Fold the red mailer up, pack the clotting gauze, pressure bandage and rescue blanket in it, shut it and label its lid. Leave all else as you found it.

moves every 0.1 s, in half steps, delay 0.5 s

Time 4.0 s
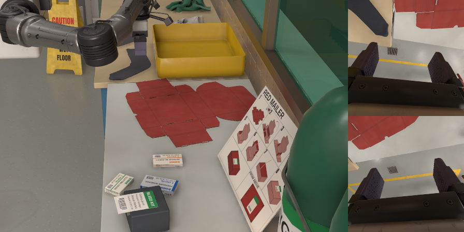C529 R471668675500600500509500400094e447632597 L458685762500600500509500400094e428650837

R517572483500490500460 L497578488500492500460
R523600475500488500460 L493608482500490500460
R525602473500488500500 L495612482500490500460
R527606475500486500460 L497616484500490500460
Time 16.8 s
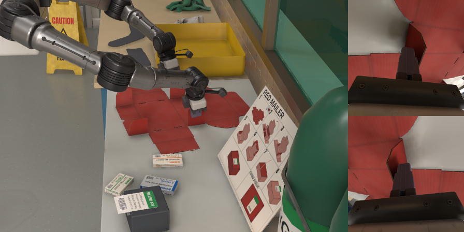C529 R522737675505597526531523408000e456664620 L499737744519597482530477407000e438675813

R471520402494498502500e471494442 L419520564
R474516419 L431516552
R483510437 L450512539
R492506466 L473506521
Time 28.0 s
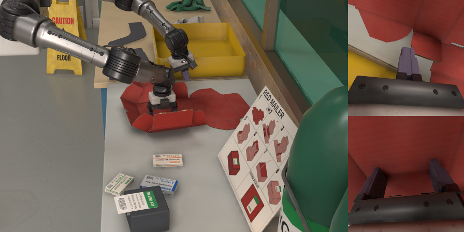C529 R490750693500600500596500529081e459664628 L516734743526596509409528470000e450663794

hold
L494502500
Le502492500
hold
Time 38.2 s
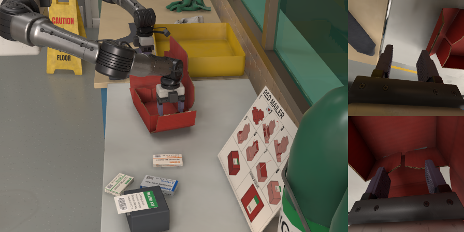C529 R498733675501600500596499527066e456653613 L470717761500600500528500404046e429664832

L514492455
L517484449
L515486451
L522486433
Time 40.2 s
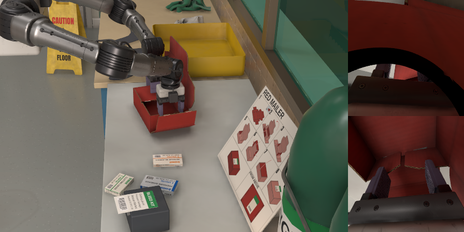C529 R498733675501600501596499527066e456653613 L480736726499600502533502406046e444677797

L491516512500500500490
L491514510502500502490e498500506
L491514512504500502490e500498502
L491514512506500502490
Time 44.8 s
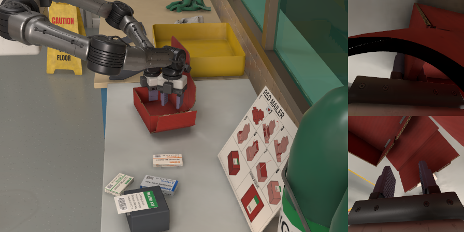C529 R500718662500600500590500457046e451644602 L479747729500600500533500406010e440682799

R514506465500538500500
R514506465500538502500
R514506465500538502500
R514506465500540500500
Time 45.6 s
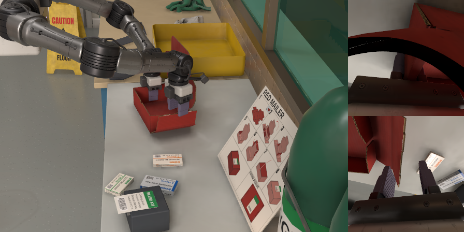C529 R506717648500600500555501416046e447645597 L479747729500600500533500406010e441681799

hold
hold
hold
hold
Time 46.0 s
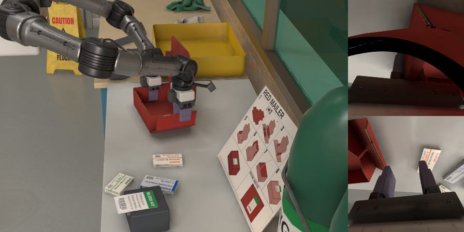C529 R508718642500600501533501406046e446644596 L479747729500600500533500406010e441681799

R498530498498500500500
R500556496
R498560502
R495538514
R486510533
R479490549
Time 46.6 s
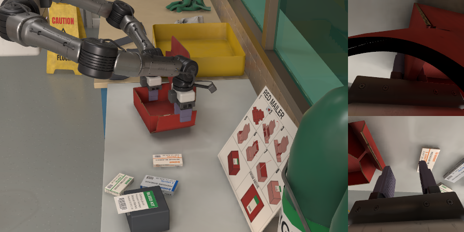C529 R509719642500600500533500406046e447645596 L479747729500600500533500406010e441681799

R479484553
R481488555
R474486573e519490527
R467482594e524486535
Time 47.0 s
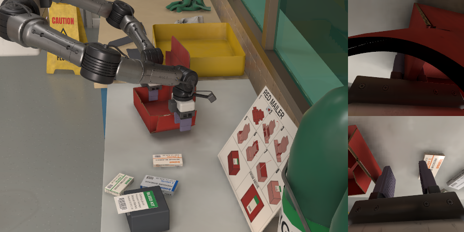C529 R508728644500600500533500406046e448649599 L479747729500600500533500406010e441681799

R465492600e528494544
R467510588e526510545
R475522565e520514539
R482528543
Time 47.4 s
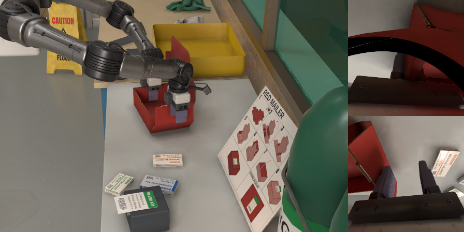C529 R504724656500600500533500406046e450648602 L479747729500600500533500406010e441681799

R489530525
R491528516
R493532510
R496536504
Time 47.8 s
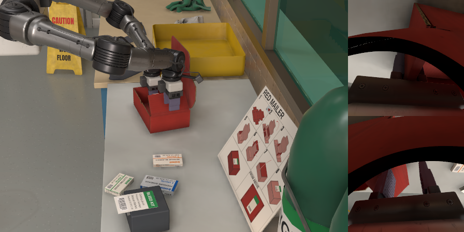C529 R498725674500600499533499406046e456648611 L479747729500600500533500406010e441681799

R498544500496500500500
R498550500492500498500
R496550502490500495500
R496548500488500495494
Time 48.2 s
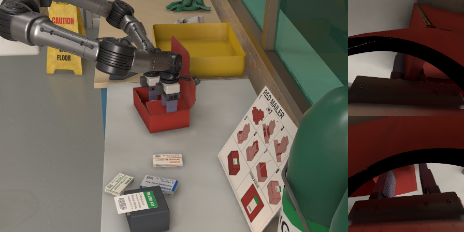C529 R496730678500600500533500406046e457652614 L479747729500600500533500406010e441681799

R496542496488500497500e507514524
R500534492492500498482e503508514
R501520488
R498516492498500500490
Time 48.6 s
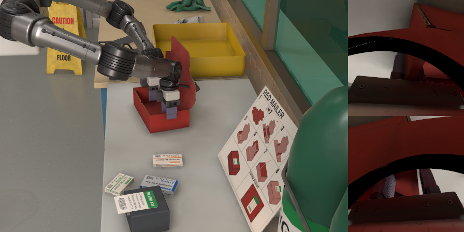C529 R497739678502600496533495406046e457656617 L479747729500600500533500406010e441681799

R498514494498502500490
R498512492498502500490
R498514492496500500490
R498514494494500500490
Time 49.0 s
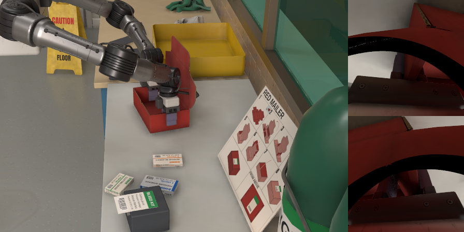C529 R497745676504600491533490406032e458658620 L479747729500600500533500406010e441681799

R496514496498502500490
R496514496502502500490
R496514498504500502491
R496514500506500502492
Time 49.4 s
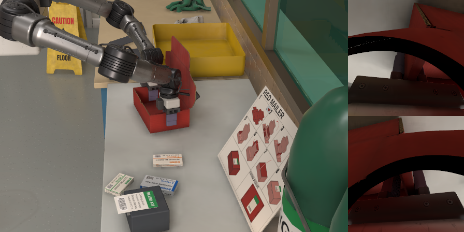C529 R497745676503600493533493406023e457659619 L479747729500600500533500406010e441681799

R494514502508502502494
R494514504510502503495
R494514502506500502495
R494514500502500502495
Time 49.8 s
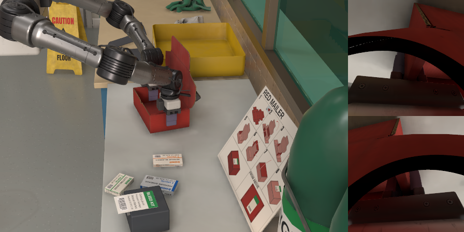C529 R498744675501600499533499406013e456659617 L479747729500600500533500406010e441681799

R494514500500502500500
R494512500498502500500
hold
hold
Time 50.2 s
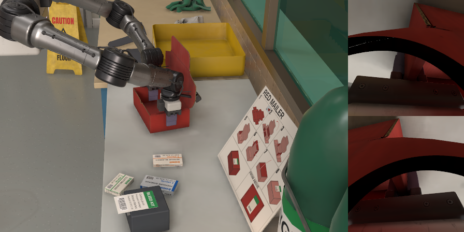C529 R498745675500600502533502406009e456660616 L479747729500600500533500406010e441681799

R494516500500502500508
R494522500
R494528500
R494534500500500500510
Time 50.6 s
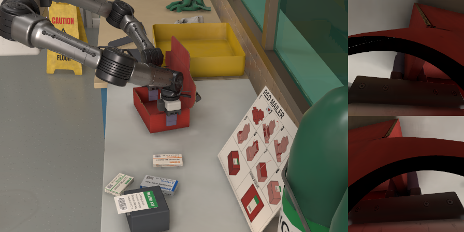C529 R498745675500600500533500406009e456660616 L479747729500600500533500406010e441681799

R494536500500502502506
R498524498500502500500
R496530498
R496532498
R496536500
L494510502500500500500
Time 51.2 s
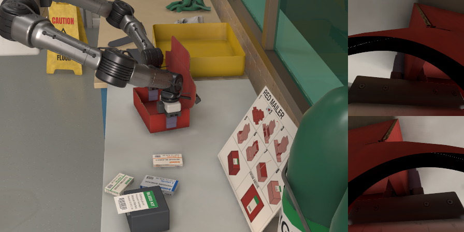C529 R497747675500600500533500406019e456661617 L479747729500600500533500406010e441681799

R494538498
hold
hold
R494538500e505504516
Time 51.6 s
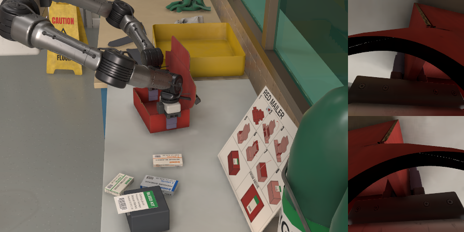C529 R498747675501600500533500406016e456662617 L479747729500600500533500406010e441681799

Re513494525
Re515486527
Re515488529
hold
Re505508518
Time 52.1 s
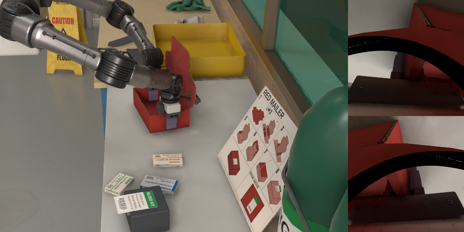C529 R498747675501600500533500406016e456661617 L479747729500600500533500406010e441681799

hold
hold
hold
R494554498498500506516 L492514500500500500523
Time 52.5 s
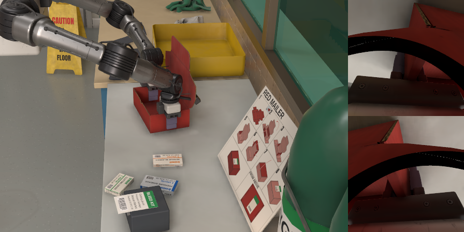C529 R498747675501600500533500406016e459655620 L479747729500600500533500406010e441681799

R492562498 L492512500
R496502504500500500500 L496502504
hold
hold
R498506500500500502484
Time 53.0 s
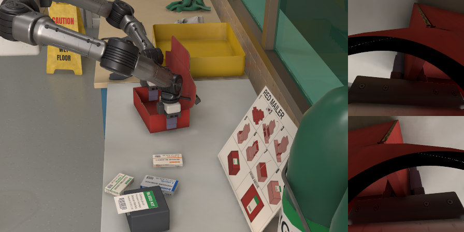C529 R498747675501600500533500406016e459654620 L479747729500600500533500406010e441681799

hold
hold
hold
hold
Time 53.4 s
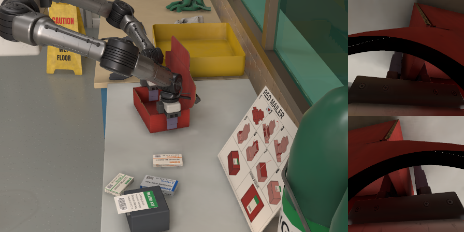C529 R498747675501600500533500406032e459654620 L479747729500600500533500406026e441681799

hold
R498506502e505488510
Re511474519
Re515468527
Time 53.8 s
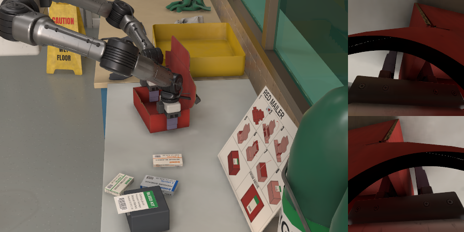C529 R498747675501600500533500406023e459654620 L479747729500600500533500406033e441681799

Re511470523
hold
hold
R498476500500500500516e495492484 L498472500
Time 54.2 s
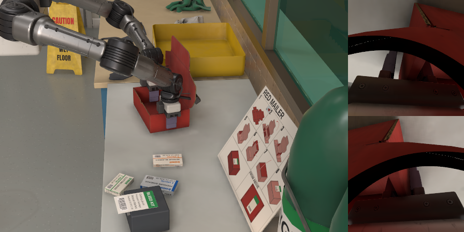C529 R497747675501600500533500406016e460651622 L479747729500600500533500406033e441681799

R498444500e488488463 L496442500
R500416498500500500500e486476457 L500416498
R501412490500500502540 L500412502500500500468
R486428467500498502540 L495414518492506494500
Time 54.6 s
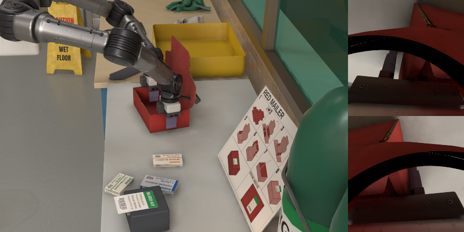C529 R498747675501600500533500406016e462647625 L479747729500600500533500406033e441681799

R469454440502494502540 L484424541483514489500
R452474417502490502500 L470442569473520487500
R449482405502488502500 L463456586471522488500
R451486399502488502500e431502402 L463470590470520490500
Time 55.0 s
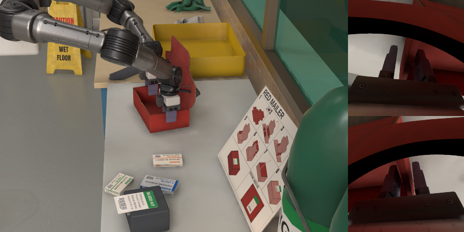C529 R497735675501600500533500406034e459642617 L478735729500600500533500406033e443674802

R453492397500486502500 L468480580474518491500e421482602
R455500396500480502500 L479490551484512495500
R459506396500472500500
R466512392500468500500e417518432
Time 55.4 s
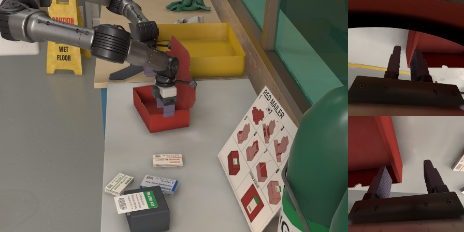C529 R491726662500600501538501407070e450637601 L474720739507599486523485404013e434670822

R466514392500466500500
R459518396500466500500
R457514400500468498500
R455510398498472498500
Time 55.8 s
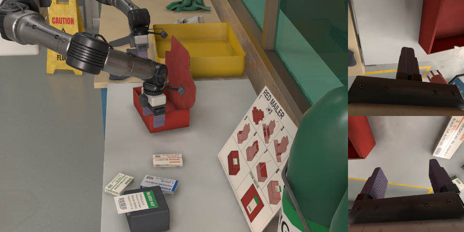C529 R481725641498600502549503413079e435638584 L468716753510595471511470405000e423667836

R451506397498474500500
R449504397498476500500
R451502399498478500500
R451500399498478498500
